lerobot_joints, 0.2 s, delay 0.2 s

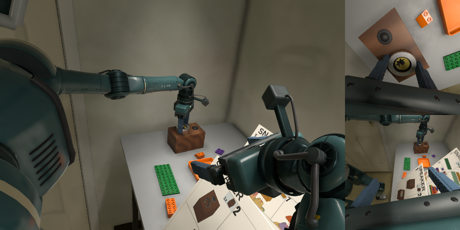R joints 52 45 -25 110 -68 84 -46, 418 -121 411, -1 85 -52, 98 12 17, 110. L joints 65 33 -47 29 -124 85 -53, 589 455 105, 0 -1 -100, -67 -74 0, 57. Torso joints 436. Base. Camera 198 -415 672, 32 82 -47, 94 -33 6
{"right_j1.pos": 52.5, "right_j2.pos": 45.2, "right_j3.pos": -24.9, "right_j4.pos": 109.8, "right_j5.pos": -67.5, "right_j6.pos": 84.4, "right_j7.pos": -45.6, "right_grip.pos": 100, "left_j1.pos": 65.1, "left_j2.pos": 33.1, "left_j3.pos": -46.9, "left_j4.pos": 28.9, "left_j5.pos": -124.3, "left_j6.pos": 84.7, "left_j7.pos": -52.8, "left_grip.pos": 52, "t1.pos": 436.0, "forward.pos": 0.0, "left.pos": 0.0, "turn_left.pos": 0.0}

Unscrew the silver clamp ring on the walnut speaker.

{"right_j1.pos": 52.7, "right_j2.pos": 45.1, "right_j3.pos": -25.0, "right_j4.pos": 109.7, "right_j5.pos": -67.5, "right_j6.pos": 84.5, "right_j7.pos": -45.4, "right_grip.pos": 100, "left_j1.pos": 64.4, "left_j2.pos": 31.6, "left_j3.pos": -40.7, "left_j4.pos": 27.4, "left_j5.pos": -130.0, "left_j6.pos": 86.1, "left_j7.pos": -1.8, "left_grip.pos": 43, "t1.pos": 434.7, "forward.pos": -0.1, "left.pos": 0.0, "turn_left.pos": 0.0}
